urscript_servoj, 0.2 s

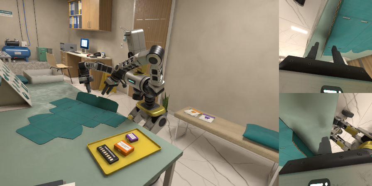R joints 101 63 -89 112 -65 91 -67, 370 -219 55, -14 26 -95, -88 -48 0, 0. L joints 150 26 -120 132 -69 40 32, 326 9 113, 33 -35 -87, 87 48 14, 44. Torso joints 229. Base. Camera 748 975 476, -57 -76 -31, -82 57 10
servoj([1.7614, 1.0967, -1.5567, 1.9550, -1.1388, 1.5942, -1.1762]) # right
rq_move(255) # right
servoj([2.6262, 0.4542, -2.0981, 2.3077, -1.1961, 0.6941, 0.5517]) # left
rq_move(154) # left
set_torso([0.229])
set_base([0.000, 0.000, 0.0000])

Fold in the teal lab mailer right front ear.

servoj([1.7603, 1.0974, -1.5566, 1.9585, -1.1394, 1.5927, -1.1739]) # right
servoj([2.5796, 0.4465, -2.1396, 2.3263, -1.3064, 0.6562, 0.6103]) # left
